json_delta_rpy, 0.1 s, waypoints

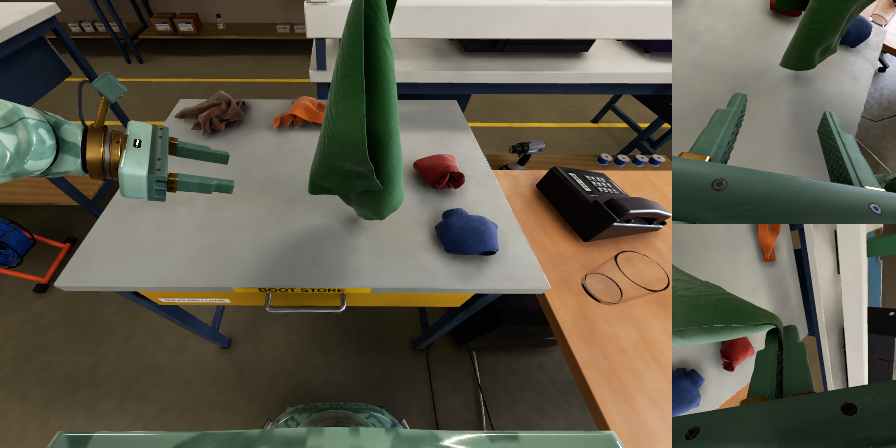R 513 -49 1210, 74 0 -67, 67 1 74, 2. L 491 179 973, 30 -82 -48, -94 -34 1, 60. Base. Head 0 54. Camera 187 1 1253, 58 0 -81, 0 -100 0

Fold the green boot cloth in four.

{"right": {"position": {"x": -0.4, "y": 6.2, "z": 12.9}, "rotation": {"roll": 0.2, "pitch": -2.5, "yaw": -0.2}, "grip": 0.01}, "left": {"position": {"x": -2.3, "y": -2.2, "z": 0.9}, "rotation": {"roll": -2.1, "pitch": -1.4, "yaw": -0.9}}}
